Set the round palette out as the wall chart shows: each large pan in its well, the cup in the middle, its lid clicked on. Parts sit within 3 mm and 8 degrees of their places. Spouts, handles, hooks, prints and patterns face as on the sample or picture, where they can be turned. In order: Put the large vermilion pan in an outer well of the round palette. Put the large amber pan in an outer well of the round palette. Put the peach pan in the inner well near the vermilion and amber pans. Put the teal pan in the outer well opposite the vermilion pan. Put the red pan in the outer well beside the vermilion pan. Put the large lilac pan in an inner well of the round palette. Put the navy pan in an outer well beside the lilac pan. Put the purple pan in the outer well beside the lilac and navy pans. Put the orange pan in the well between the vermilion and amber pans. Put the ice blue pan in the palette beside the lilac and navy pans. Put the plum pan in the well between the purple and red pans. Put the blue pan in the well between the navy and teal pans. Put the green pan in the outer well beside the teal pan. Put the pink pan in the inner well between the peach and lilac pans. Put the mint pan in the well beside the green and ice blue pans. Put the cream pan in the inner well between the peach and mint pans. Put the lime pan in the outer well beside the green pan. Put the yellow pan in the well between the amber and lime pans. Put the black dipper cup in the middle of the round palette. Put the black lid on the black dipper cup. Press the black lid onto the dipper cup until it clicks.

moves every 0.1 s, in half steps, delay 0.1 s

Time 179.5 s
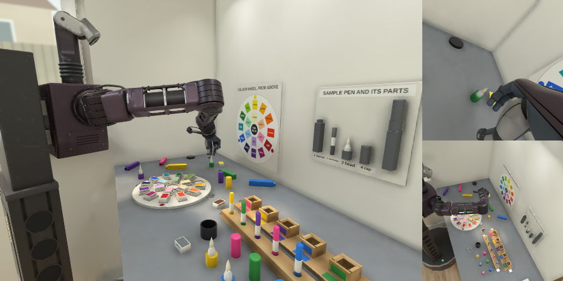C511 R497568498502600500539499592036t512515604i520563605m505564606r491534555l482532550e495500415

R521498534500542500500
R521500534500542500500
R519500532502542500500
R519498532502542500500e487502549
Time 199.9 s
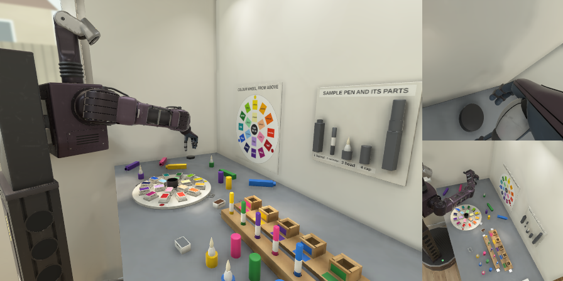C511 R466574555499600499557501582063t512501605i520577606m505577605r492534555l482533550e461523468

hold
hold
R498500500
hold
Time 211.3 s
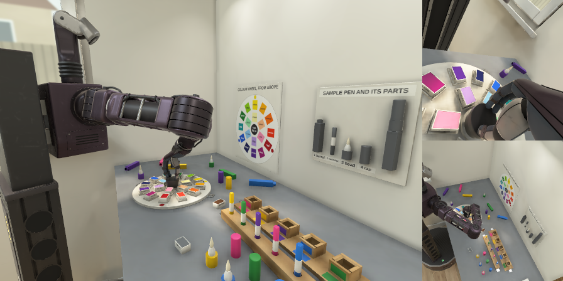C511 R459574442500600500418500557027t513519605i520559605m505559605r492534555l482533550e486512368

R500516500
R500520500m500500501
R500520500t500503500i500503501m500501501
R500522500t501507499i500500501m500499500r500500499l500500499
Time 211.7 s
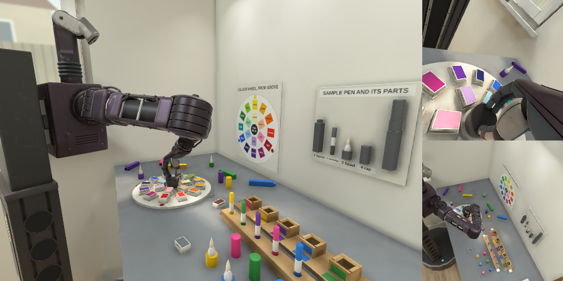C511 R459574442501600500418501557027t512519604i520559604m505559605r492534555l482533550e487512368

Rt501511498i500498500m500497499r500500497l500500498
R500524500t501514497i499496500m500495499
Rt501513497m500496499l501500498
Ri500496500r500500498l501500498
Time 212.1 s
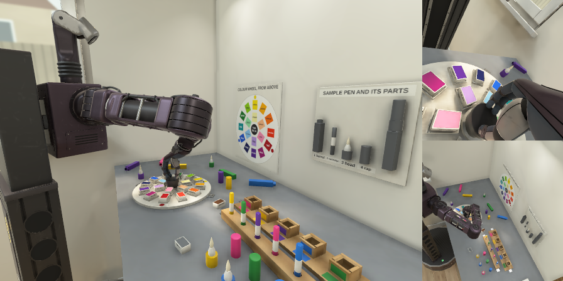C511 R459574442501600500418501557024t512521604i519559604m505555604r492534553l482533548e487512368

Rt501510498i500497500r500500498
Rt501505499i500498500m500501500r500500498l500500498
Rt501501500i500500501m500502501r500500498l500500498
Rt501498501i500501501m500503501r499501499
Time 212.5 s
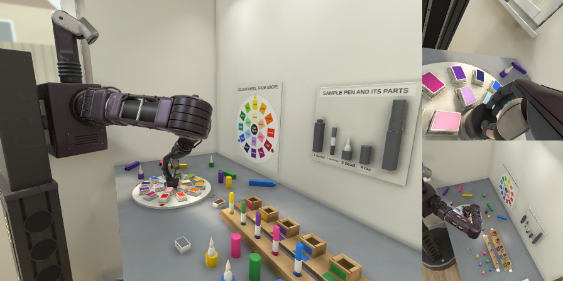C511 R459574442500600501418500557018t512526603i520557604m505556604r492534550l483533545e487513368

R502526498t500497501l500501500
Rt500496501i500502501r500501501l500501501
R502528498m500502501r500500502l500500502
Rr500500502
R504528498t501499501i500501501m500501501
Rt501501501i500500501m500500501
Rt501502501r500501498l500501498
Rr500500498
Rt501500501i500500501m500501500r500500498
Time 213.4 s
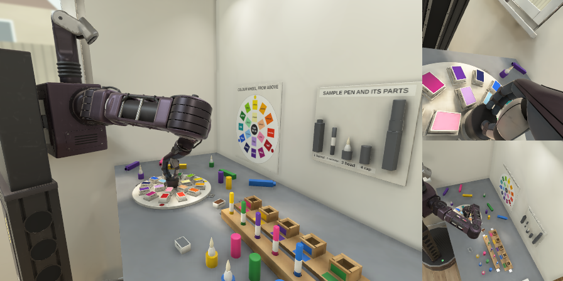C511 R459574442500600501418500557018t512526603i519557604m505556604r492535552l482534547e487513368

R502524498t501498501i500501501m500501501
R502518498t501497501r500500501l500500501
R502510498t501496501i500502501m500502501
R502498498
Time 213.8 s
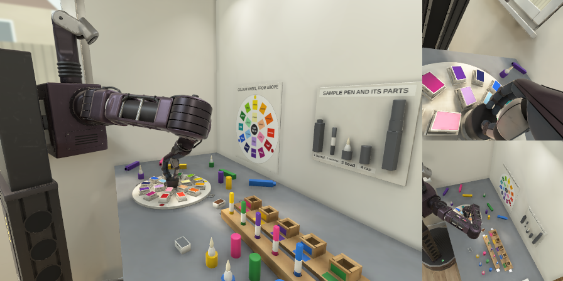C511 R459574442500600501418500557018t512526603i519557604m505556604r492535550l482534546e486513368

R502486500t500491502i501506501m500506501r500500502l500500501
R500468502500500500500t500484502i501512501m500513501l500500501
R498436502t500481501i500516501m500517501r500500503l500500501
R498412502t500485500m500514500r500500502l500500501
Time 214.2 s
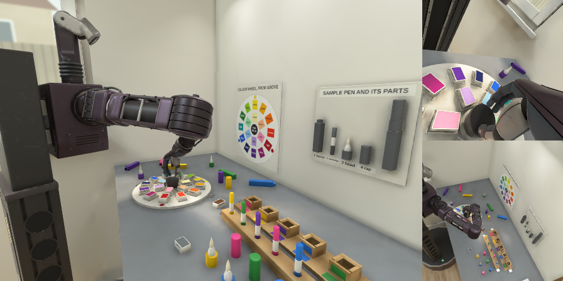C511 R460570442500600500418500557040t513514605i520567606m505566606r492535552l481534547e486511367

R498398500l500500501
R498400502i500502499r500499502l501499503
R498420502
R498446502
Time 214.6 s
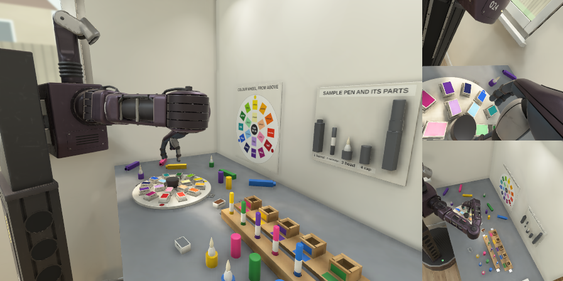C511 R460551442500600501418500557061t513503605i520576605m505576605r492534555l482533549e485508365

R500474502
hold
hold
hold
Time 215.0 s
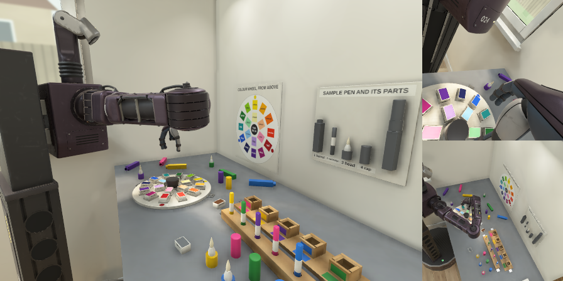C511 R460546442500600500418500557061t513503605i520576605m505577605r492534556l482533550e485507365

hold
hold
hold
R498502504
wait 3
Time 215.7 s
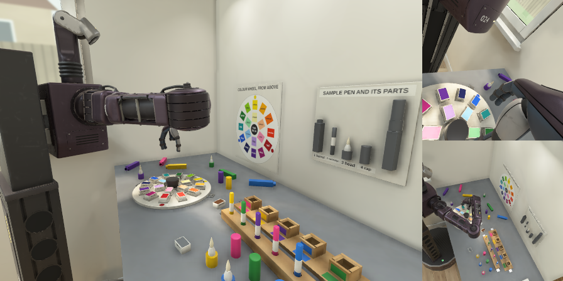C511 R460546442500600500418500557061t513503605i520576605m505577605r492534556l482533550e486507366

hold
hold
hold
hold
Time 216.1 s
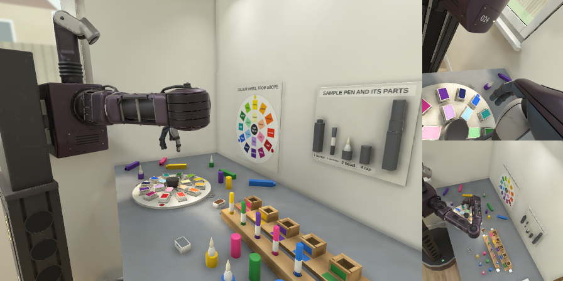C511 R460546442500600500418500557061t513503605i520576605m505577605r492534556l482533550e486507366

hold
hold
hold
hold
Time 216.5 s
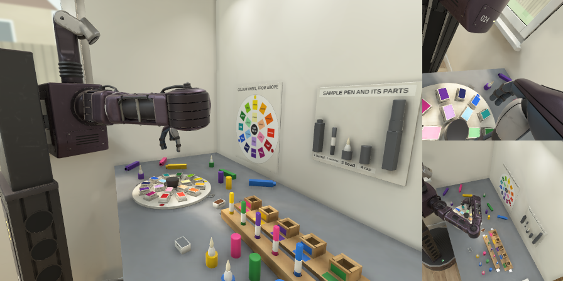C511 R460546442500600500418500557061t513503605i520576605m505577605r492534556l482533550e486507366

done
